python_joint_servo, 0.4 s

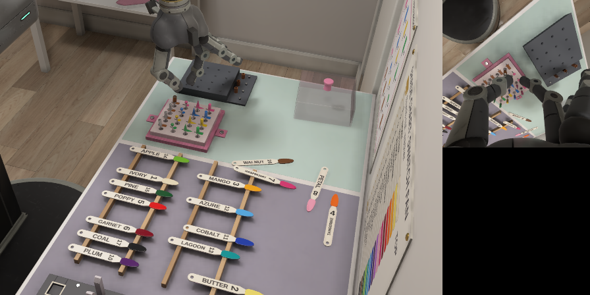R joints -26 26 -13 124 9 32 -60, 495 130 84, 6 6 -100, 62 78 8, 12, tips 0 -19 176, 30 124 158, 0 17 178, -30 122 159. Torso joints 759. Base. Camera 799 -741 739, -18 71 -68, 96 26 3
arm.servo_j([-0.462, 0.449, -0.223, 2.168, 0.165, 0.561, -1.050])
arm.gripper.move(0.012)
arm.move_thumb(0.000, -0.019, 0.176)
arm.move_index(0.030, 0.124, 0.158)
arm.move_middle(0.000, 0.017, 0.178)
arm.move_ring(-0.030, 0.122, 0.159)
torso.move(0.759)
base.move(0.000, 0.000, 0.000)

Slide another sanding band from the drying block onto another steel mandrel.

arm.servo_j([-0.486, 0.589, -0.167, 1.888, 0.066, 0.729, -1.161])
arm.move_thumb(0.000, -0.018, 0.176)
arm.move_index(0.030, 0.125, 0.157)
arm.move_ring(-0.030, 0.125, 0.157)
